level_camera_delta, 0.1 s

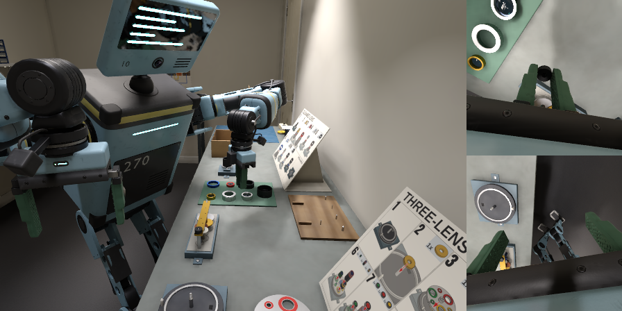R -241 246 373, 0 100 0, -96 0 -29, 110. L 30 394 825, 1 100 0, 39 -1 -92, 20. Base. Camera 514, 0 34 94, 100 -1 0

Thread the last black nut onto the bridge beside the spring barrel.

R500499500500500500500 L452500483500511500480 B500500500
